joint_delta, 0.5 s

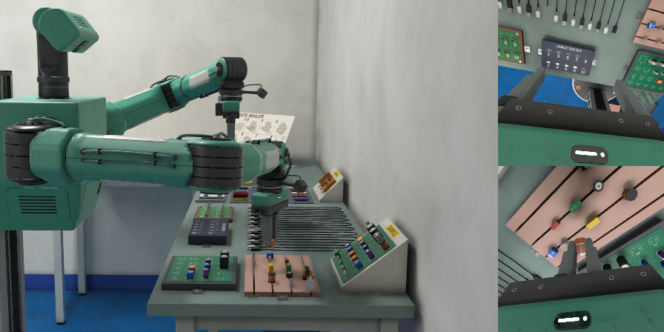R joints 90 21 -94 95 88 -86 104, 581 -25 87, 1 0 -100, -51 -86 0, 14. L joints 113 59 -89 116 -70 103 -121, 482 282 291, 0 0 -100, 0 -100 0, 110. Torso joints 568. Camera 487 -1586 503, 3 99 -15, 100 -2 1

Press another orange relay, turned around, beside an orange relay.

R508537490636502504095486 L502499501499502502500500 T497
